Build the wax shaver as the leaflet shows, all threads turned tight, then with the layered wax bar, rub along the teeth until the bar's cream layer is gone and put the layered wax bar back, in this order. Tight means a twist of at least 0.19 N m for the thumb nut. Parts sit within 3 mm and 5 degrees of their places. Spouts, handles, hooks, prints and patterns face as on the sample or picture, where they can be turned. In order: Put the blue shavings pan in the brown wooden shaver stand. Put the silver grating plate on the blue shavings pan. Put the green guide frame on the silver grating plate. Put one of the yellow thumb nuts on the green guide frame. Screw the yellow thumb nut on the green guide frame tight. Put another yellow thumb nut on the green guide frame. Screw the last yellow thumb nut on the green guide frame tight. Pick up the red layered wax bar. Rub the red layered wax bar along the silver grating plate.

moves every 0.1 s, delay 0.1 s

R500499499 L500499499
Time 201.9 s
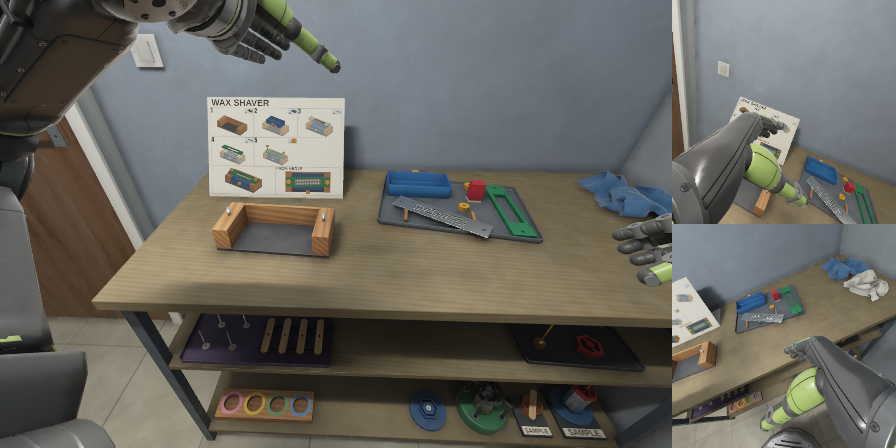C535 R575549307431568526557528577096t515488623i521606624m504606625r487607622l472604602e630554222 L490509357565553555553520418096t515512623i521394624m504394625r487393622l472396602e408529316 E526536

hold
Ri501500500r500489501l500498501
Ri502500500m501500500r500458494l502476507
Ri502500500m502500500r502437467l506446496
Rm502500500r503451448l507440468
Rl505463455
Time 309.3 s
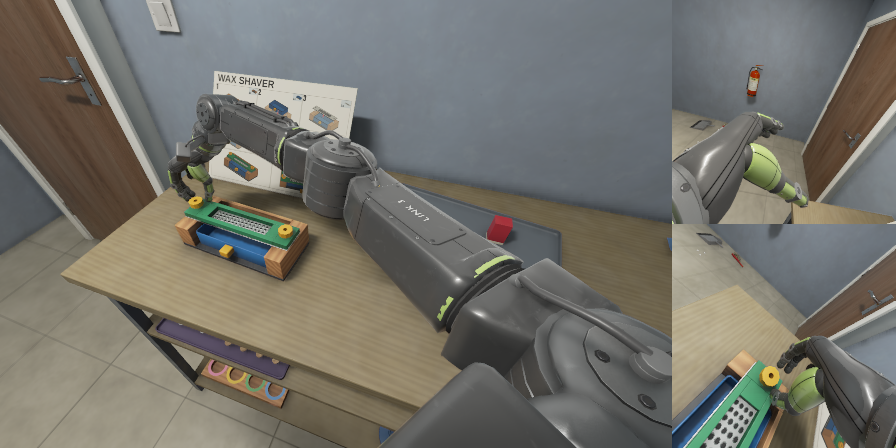C543 R419605382501600500402501522034t514522624i524571625m507571625r490540566l478540559e505557336 L384506283484553583598520507096t515512623i521394624m504394625r487393622l472396602e380526192 E465543

R498499474
R505499484
R512499501
R513499523
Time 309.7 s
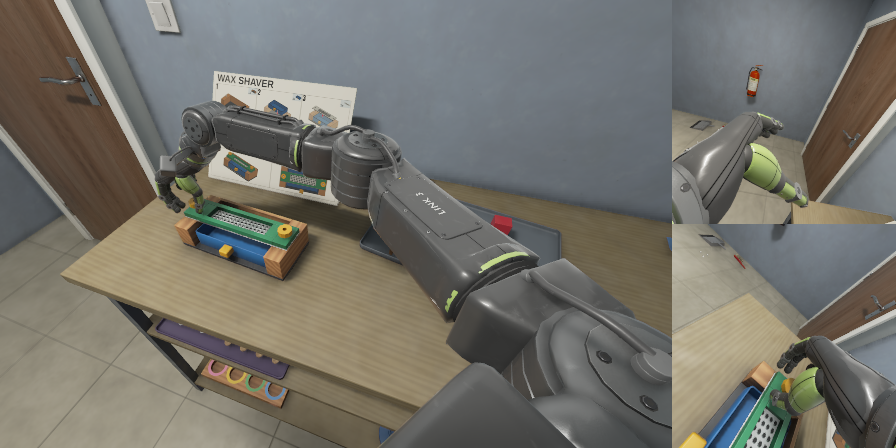C543 R418605373501600500402501522034t515523624i524571625m507571625r490540566l478540559e511556338 L384506283484553583598520507096t515512623i521394624m504394625r487393622l472396602e379526192 E465543

R511499536
R503500527
R493499508
R490498489
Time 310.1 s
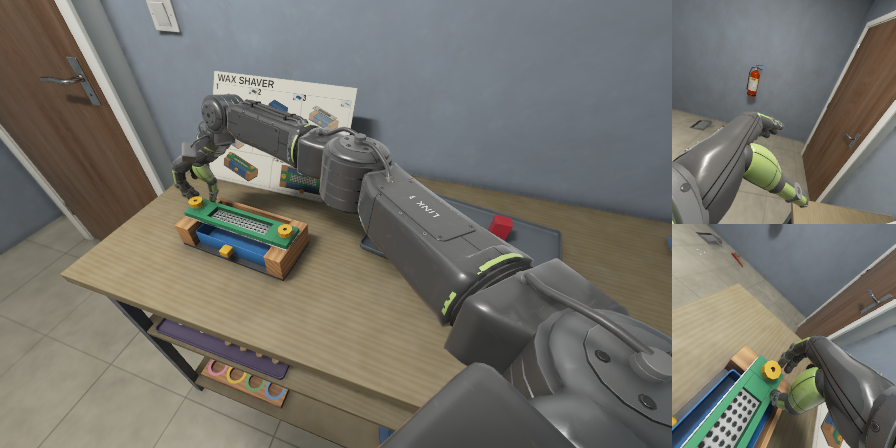C543 R421605384500600499402501522034t515523624i524571625m507571625r490540566l478540559e504557335 L384506283484553583598520507096t515512623i521394624m504394625r487393622l472396602e379526192 E465543

R493497477
R496499473
R498499478
R505500500
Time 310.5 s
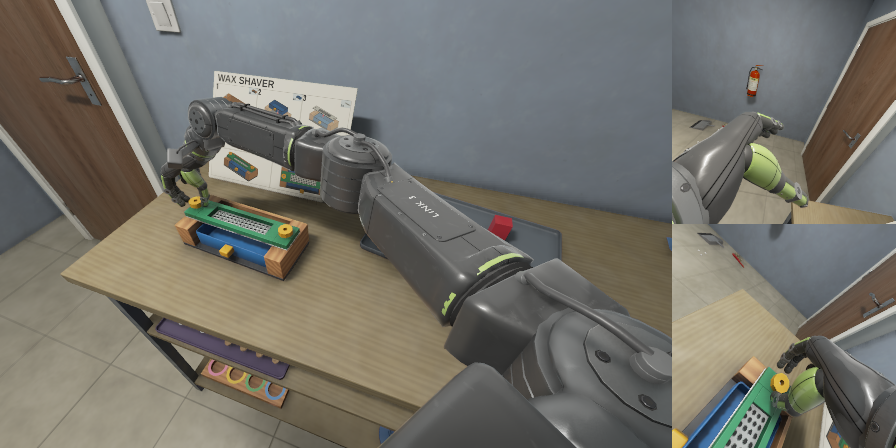C543 R418605377500600500402501522035t514521624i524571625m507571625r490540566l478540559e507557336 L384506283484553583598520506096t515512623i521394624m504394625r487393622l472396602e379526192 E465543

R509500514
R506500511
hold
hold
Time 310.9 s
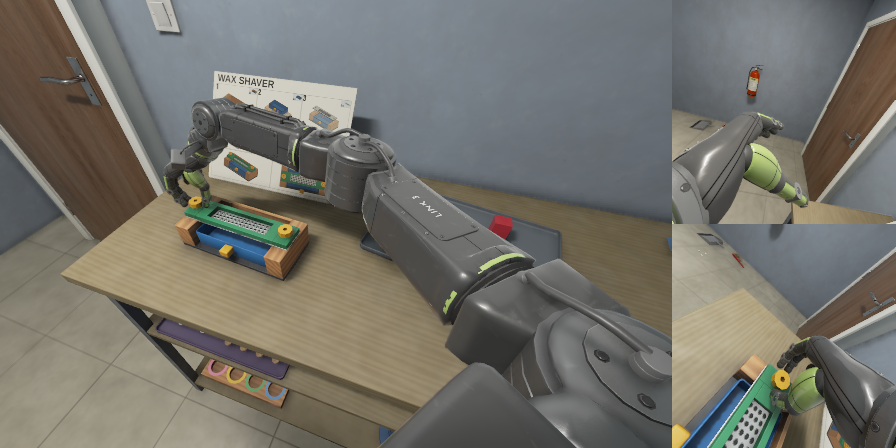C543 R419606379500600499402500522034t515523624i524571625m507571625r490540566l478540559e507557337 L384506283484553583598520507096t515512623i521394624m504394625r487393622l472396602e379526192 E465543

hold
hold
R502497511
R501495518500499500500
R498496501
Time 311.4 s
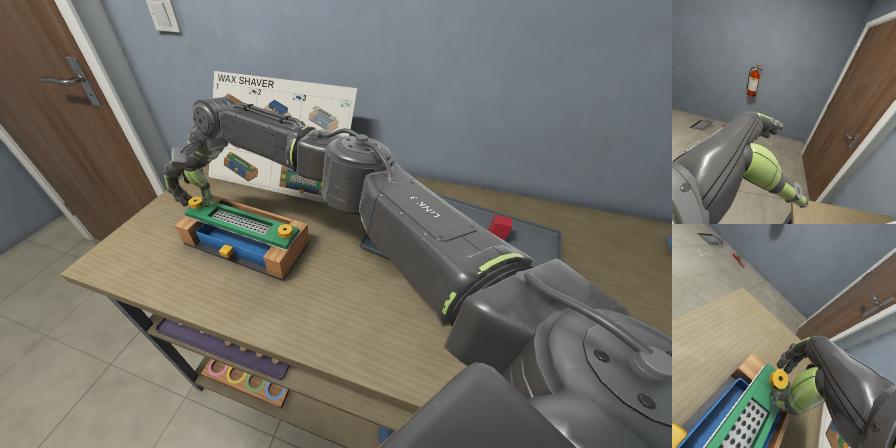C543 R419605381500600500402500522034t515523624i524571625m507571625r490540566l478540559e505557336 L384506283484553583598520507096t515512623i521394624m504394625r487393622l472396602e379526192 E465543

R496498480e516498509
R497498471
R500498473500500501500
R507499486
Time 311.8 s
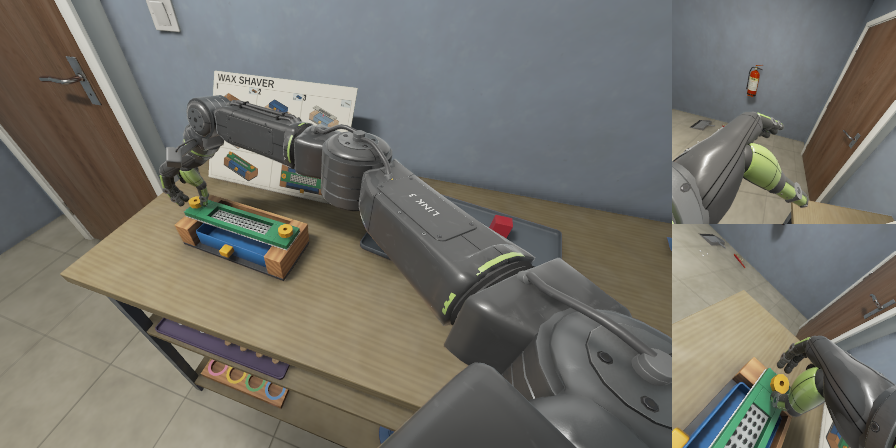C543 R418604376501600500402501521035t514521624i524571625m507571625r490540566l478540559e507556337 L384506283484553583598520506096t515512623i521394624m504394625r487393622l472396602e379526192 E465543

R513500506
R513499528
R509499536
R500500523
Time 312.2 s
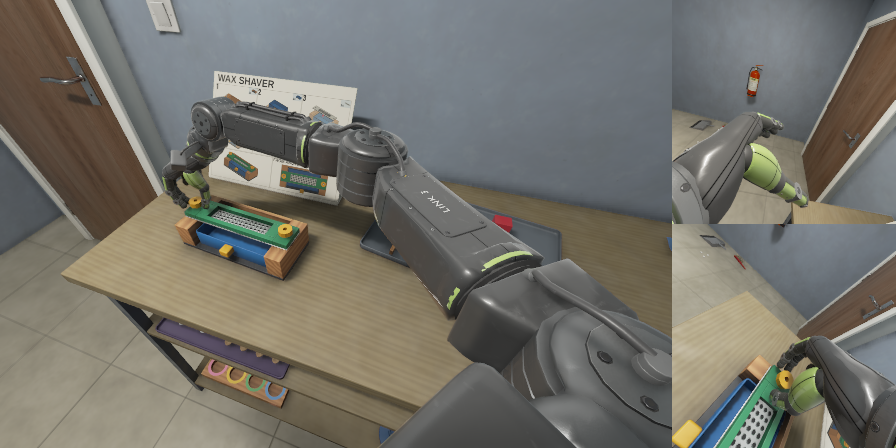C543 R421604378500600500402500521034t515523624i524571625m507572626r490540566l478540559e510556338 L384506283484553583598520507096t515512623i521394624m504394625r487393622l472396602e379526192 E465543

R492500504
R491498486
R494497475
R496498471
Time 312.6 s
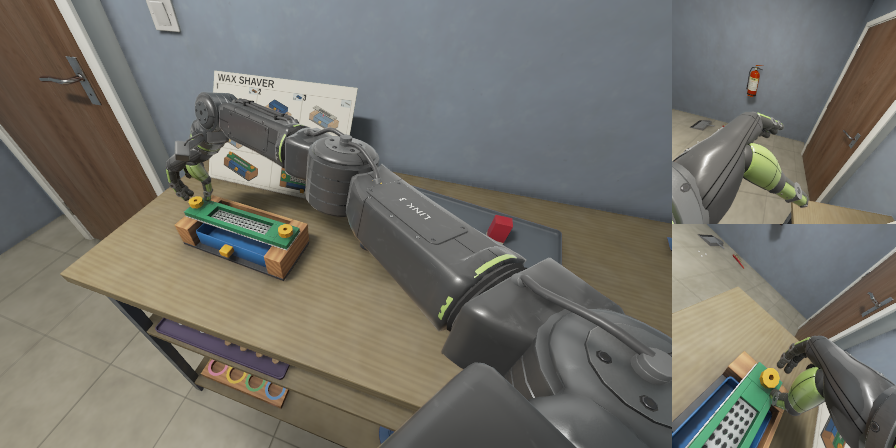C543 R419604382500600500402500521034t515523624i524571625m507571625r490540566l478540559e503556334 L384506283484553583598520507096t515512623i521394624m504394625r487393622l472396602e380526192 E465543

R500499483
R507500506
R509501515
hold
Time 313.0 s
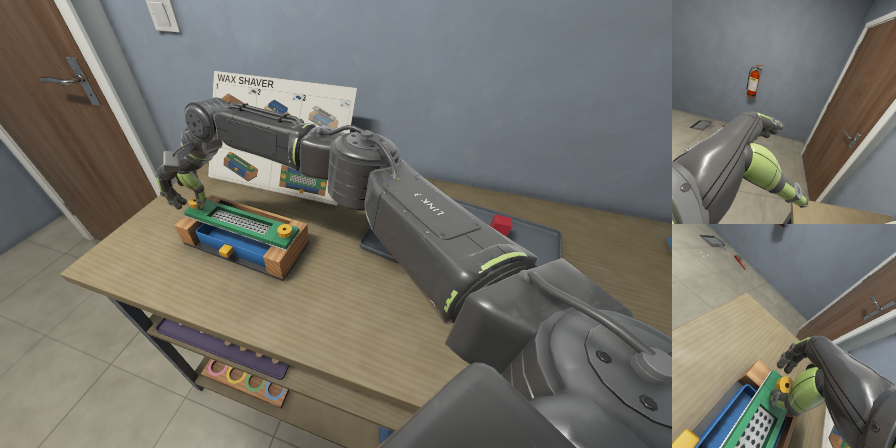C543 R418604377500600500402500521034t515523624i524571625m507571625r490540566l478540559e508557337 L384506283484553583598520507096t515512623i521394624m504394625r487393622l472396602e379526192 E465543

hold
R502498499
hold
hold
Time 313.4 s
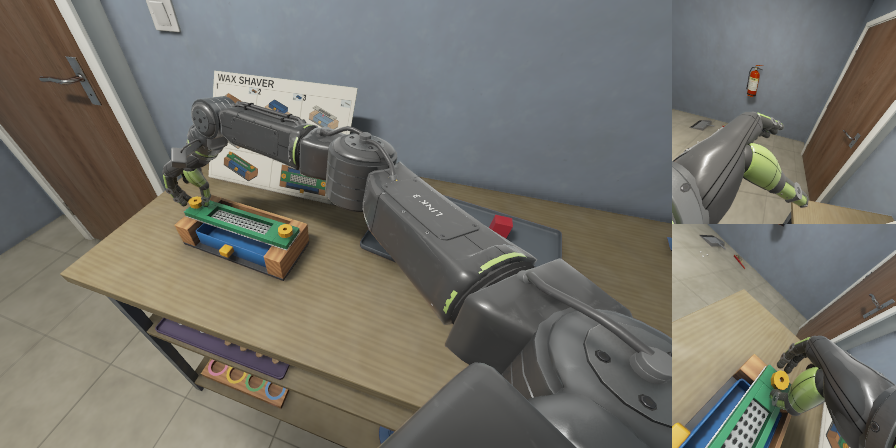C543 R419605379500600500402500521034t515523624i524571625m507571625r490540566l478540559e508557337 L384506283484553583598520507096t515512623i521394624m504394625r487393622l472396602e379526192 E465543

hold
R501498500
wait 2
Ri500499500m500499500
R501499499t500504500i500495500m500495500
hold
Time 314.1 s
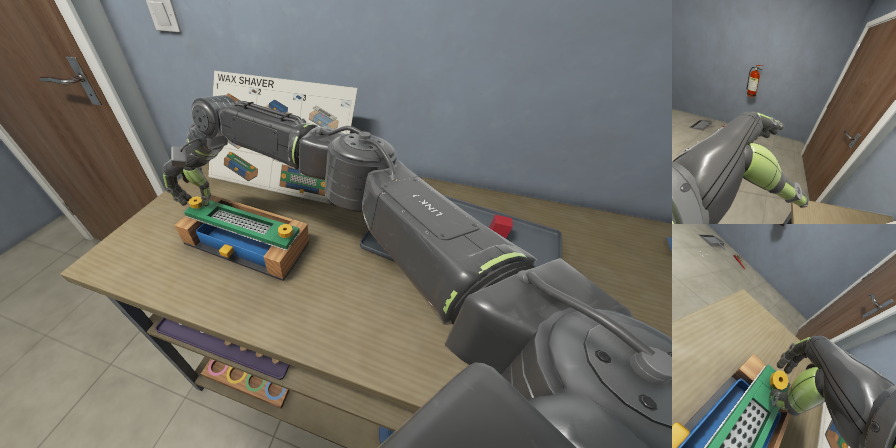C543 R419604379500600500402500521033t515523624i524571625m507571625r490540566l478540559e508557337 L384506283484553583598520507096t515512623i521394624m504394625r487393622l472396602e379526192 E465543

Rt500504500i500495500m500495500
R501500499500502500500t500499500i500495500m500495500
R501499500500508500500i500495500m500495500
R502499500500515500500t500501500i500499500m500499500e507493504
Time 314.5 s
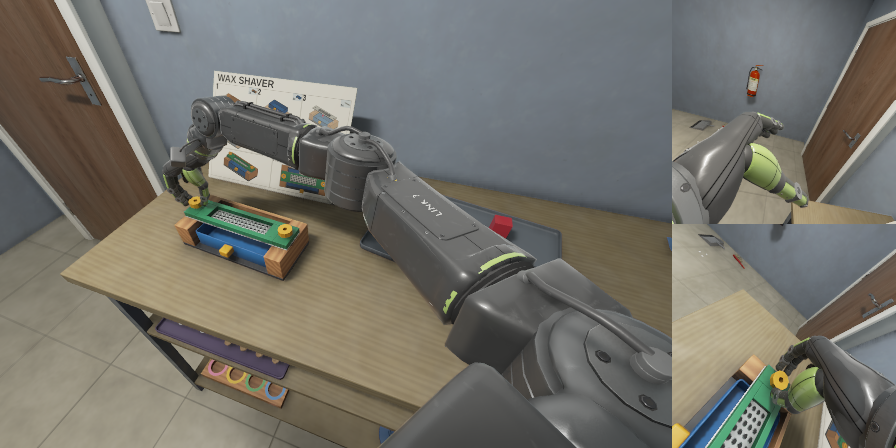C543 R419605379500600500403500523025t515524624i524564626m507564626r490540566l478540559e508556337 L384506283484553583598520507096t515512623i521394624m504394625r487393622l472396602e379526192 E465543

R502499500500519500500t501514497i499496498m499495497r500500499l501500499
R503499500500520500500t503525493i498491497m499490495r500500497l501500498
R502498500500519501500t504532489i498486495m499486494l501500497
R501498500500519501500t504530489i498485495r500500497
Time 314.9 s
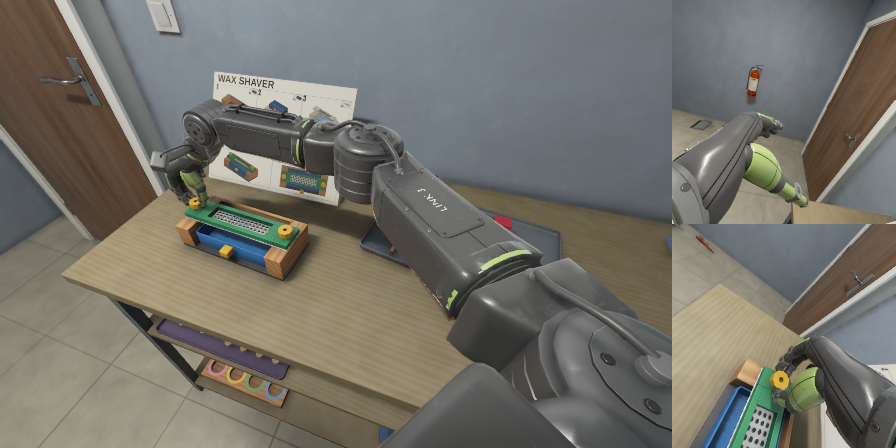C543 R419605379501600500413501549021t515527624i524564625m506563625r490540564l479540558e511553339 L384506283484553583598520507096t515512623i521394624m504394625r487393622l472396602e379526192 E465543

R501498500500520500500t504530489i498484495m500486494r500500497l500500498
R501498500500520500500r500500497l500500498
R501498500501519500500r500500497l500500498e491491496
R501498499500519500500
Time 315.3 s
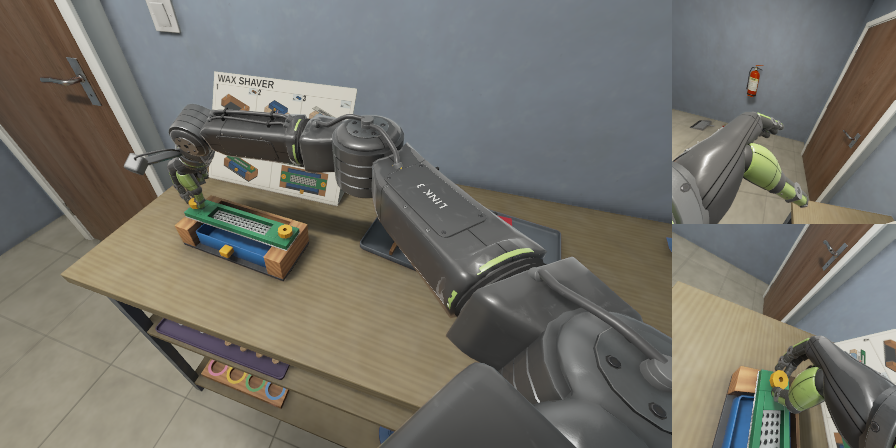C543 R420605379500600500428500570020t514527624i525563625m507562625r490540561l479540555e510551338 L384506283484553583598520507096t515512623i521394624m504394625r487393622l472396602e379526192 E465543

R501498499500520500500t505531488r500501497l500501498
R501498500500520500500
R501498499500520500500
R501498499500519500500r499501499l500501498
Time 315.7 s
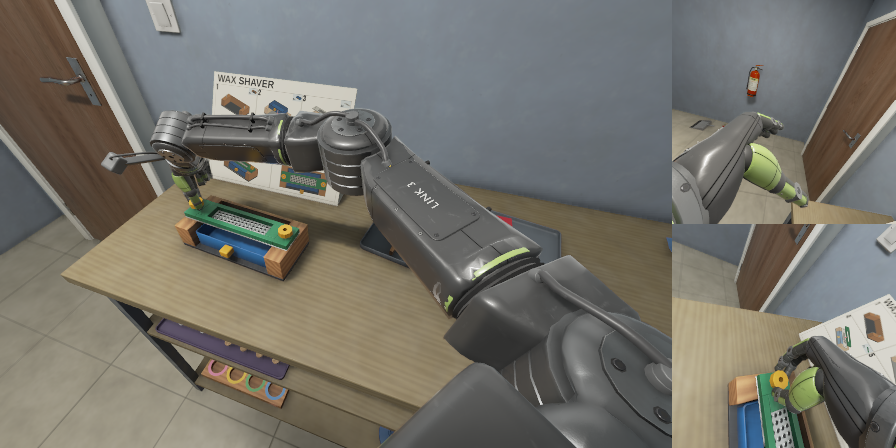C543 R420605379501600500452500588020t514527624i525562625m507562625r490541558l479540553e505549336 L384506283484553583598520507096t515512623i521394624m504394625r487393622l472396602e379526192 E465543

R501498500500519500500
R501498499500519500500
R501499499500519500500t506531488r500501499
R501499499500520500500
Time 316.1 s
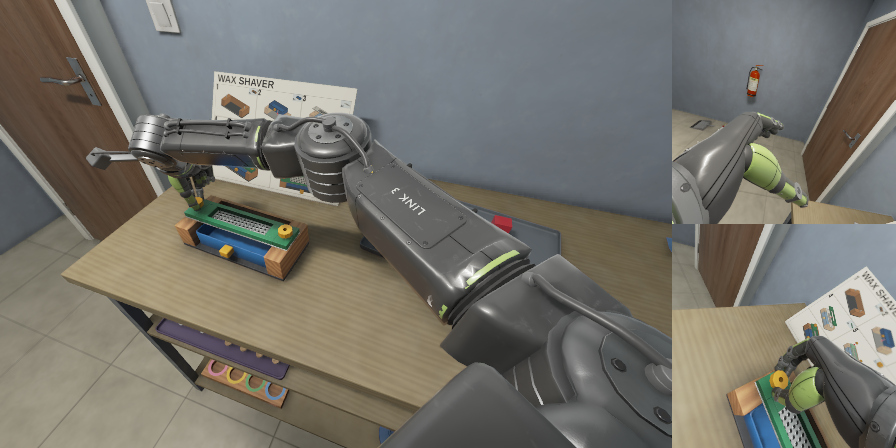C543 R420605379501600500482500598020t514527624i525563625m507562625r490542557l478541551e497549330 L384506283484553583598520507096t515512623i521394624m504394625r487393622l472396602e379526192 E465543

R501498499500520500500
R501499499500518500500
R502499499500511500500
hold
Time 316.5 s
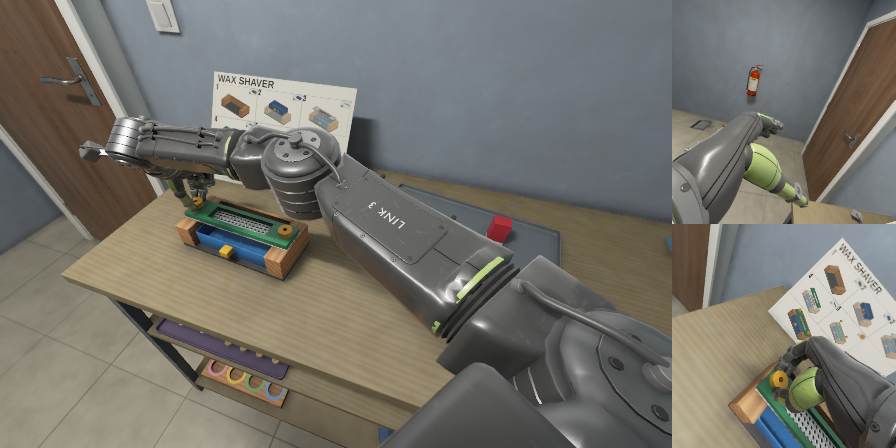C543 R420605379501600500507500600020t514527624i525563625m507562625r490542556l478541551e490551325 L384506283484553583598520507096t515512623i521394624m504394625r487393622l472396602e379526192 E465543

Rt507531488i496484494m498486494r500501500
R501499499500500500500
hold
hold
